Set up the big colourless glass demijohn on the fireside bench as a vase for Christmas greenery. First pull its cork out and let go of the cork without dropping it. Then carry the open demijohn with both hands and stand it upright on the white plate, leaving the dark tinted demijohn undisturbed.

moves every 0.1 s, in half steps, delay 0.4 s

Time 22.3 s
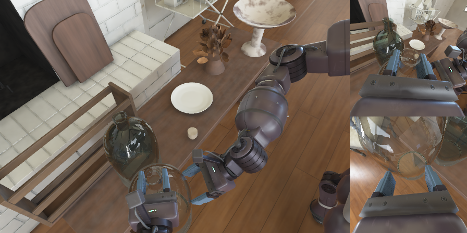C552 R505657311424561479474500596071e583623395 L483626309491515599600500509042e543614197

R558486558500510500500 L568476564503510496500
R559482569500514500500 L570474577501514497500
R556480572500516500500 L567472585500518496500
R547480577500520500500 L556472590500520496500
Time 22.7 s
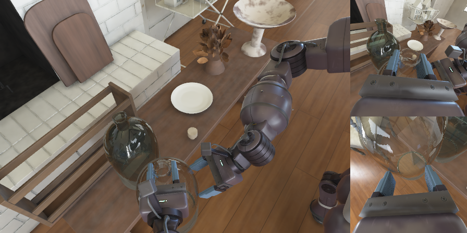C552 R512655317424562480475500597071e587624403 L490624316493515599600499507042e542612198

R539482577500520500500 L547474590500522496500
R526484574500520500500 L534474586501520497500
R516486568500518500500 L527478580500518496500
R509486567502516499500 L518478576500518496500
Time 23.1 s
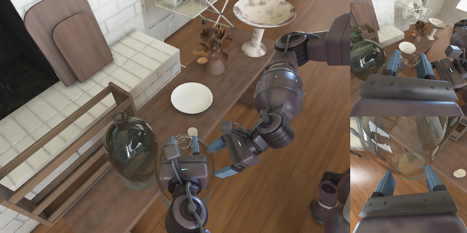C552 R524651331422561489486500599071e594625416 L502621333503515599600499497042e531606205

R505486567502516499500 L516480577500518496500e453522575
R501486569500516500500 L513478579500516496500e461540578
R500488576500516500500 L512480586500516496500e463548590
R499488588500516500500 L510480596500516496500e462542602
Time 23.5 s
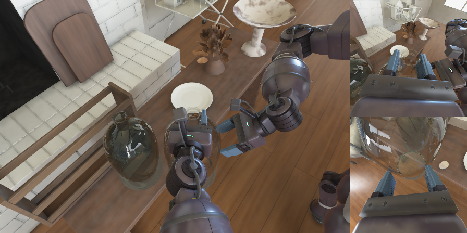C552 R528648345421561499498500600071e600624425 L507618349516515598599499484042e518605219

R500490594500516500500 L511484602500516496500e463534610
R499492597500514500500 L510484605500514496500e468524610
R502494597500512500500 L512486604500510496500e474520609
R501498600500510500500 L512490604500506496500e480516608
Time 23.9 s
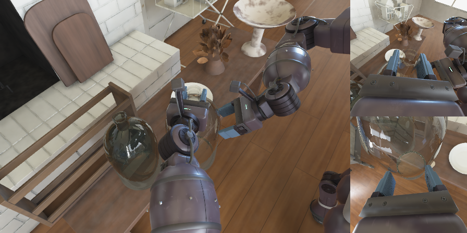C552 R529646360421562507509500600071e607621433 L509615367527516595596500473042e510613237

R500504603 L510496605501504493500e487516607
R501506605 L509498603e493512606
R502508606 L512500604e499512606
R502512606 L512504604e505512605
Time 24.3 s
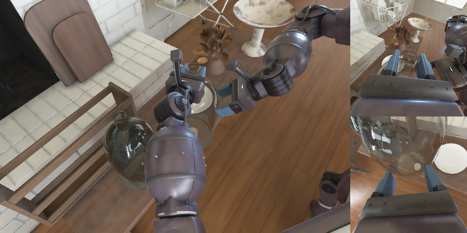C552 R529645380422562513517500599071e617617443 L510614388534516593594500466042e504618260

R503518608 L510510605e510510605
R503520608 L510512605e517510606
R502520606501500502500 L511514602500498496500e525510604
R503522604 L510514600e531506601
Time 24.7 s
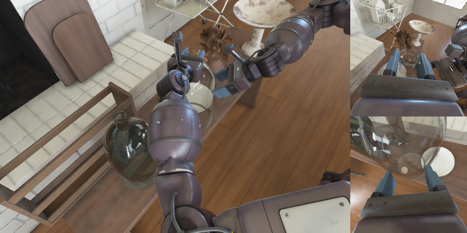C552 R530647401422562513517500598071e630612452 L510616409535516592594500465042e504621281

R504524592 L511514589e532504591
R501522578 L508512574e530502579
R501514555 L508506552e522498558
R501508538 L508498534e514496538
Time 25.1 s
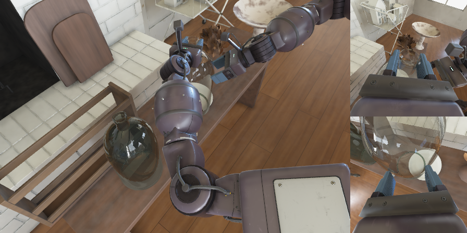C552 R531651422422561513516500599071e642607457 L511621430534515593594500465042e509624302

R500504522 L507494519e508494521
L505492506497500495500e502494508
Le499494503
L508490498
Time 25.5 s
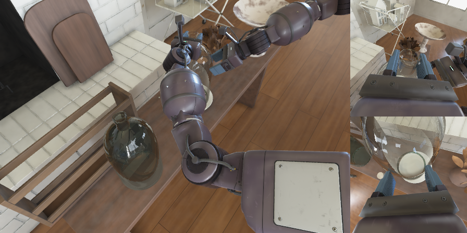C552 R531655434422561512516500599071e646606459 L511625442534515593594500466042e515625314

hold
R500502504502502499500 L507494501
R500504509504502498500 L508494503502500495500
R501510511505502497500 L508500503504500494500
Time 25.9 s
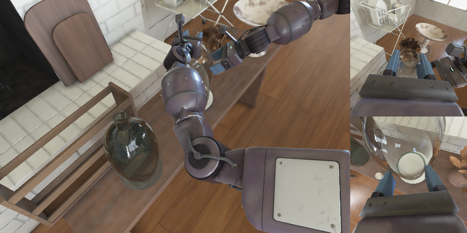C552 R531655435422561512516500599071e646605459 L511625443533515593594500466042e515625315

R501520511 L507510501
R501528506 L507518501499502494500
R500530504 L507520501
R499524503 L506514499
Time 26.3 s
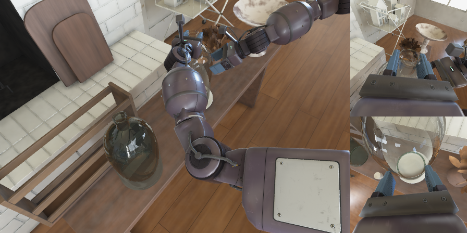C552 R532656436423562514516498599071e646605459 L512626443533513593594501467042e517627316

R501516502 L504506498
R508510503 L504502500499500498500
R516508501 L505502502499500503538
R517506498 L504506503499502498500
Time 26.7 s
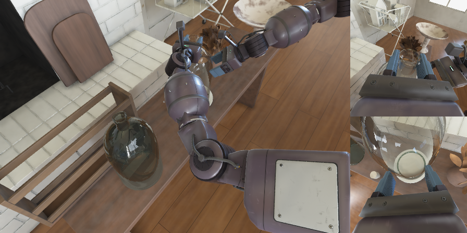C552 R532662436423562514516498599071e646608458 L511631444534512593594500466042e519630317

L501506502
L501504502499500498500
R500496500
hold
